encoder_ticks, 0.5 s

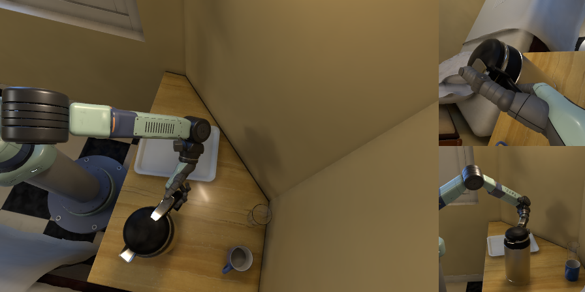R joints -43 60 27 72 101 -94 60, 511 397 236, 96 -12 -25, -23 -85 -48, 0, tips 117 38 60, 24 55 93, 7 43 81, -18 132 110, -23 38 56. Camera 613 348 983, -27 30 -92, 55 83 11
1557,2731,2360,2870,3199,978,2733,0,117,38,60,24,55,93,7,43,81,-18,132,110,-23,38,56

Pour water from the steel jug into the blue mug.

1542,2698,2348,2866,3188,926,2665,0,99,63,74,22,51,90,7,40,75,-13,136,106,-25,37,52
